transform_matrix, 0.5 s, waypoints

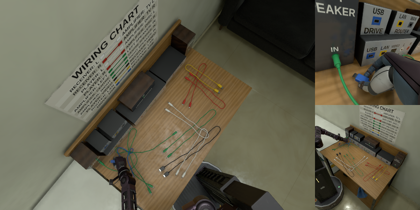R 319 -590 12, 39 -32 -86, -55 -83 7, 4, tips 15 28 104, 13 54 106, 5 37 59, -8 34 51, -18 33 47. Base. Camera 82 -462 1240, -15 -19 -97, -79 62 0
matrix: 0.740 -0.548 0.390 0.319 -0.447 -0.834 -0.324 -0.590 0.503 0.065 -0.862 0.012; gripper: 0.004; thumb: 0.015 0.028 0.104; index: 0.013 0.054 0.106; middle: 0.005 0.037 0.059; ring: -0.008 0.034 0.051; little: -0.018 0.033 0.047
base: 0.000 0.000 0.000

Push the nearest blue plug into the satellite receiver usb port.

matrix: 0.742 -0.548 0.387 0.320 -0.446 -0.834 -0.325 -0.592 0.501 0.069 -0.863 0.018; gripper: 0.000; thumb: 0.013 0.045 0.098; index: 0.016 0.035 0.099; middle: 0.005 0.037 0.055; ring: -0.008 0.035 0.049; little: -0.018 0.033 0.045
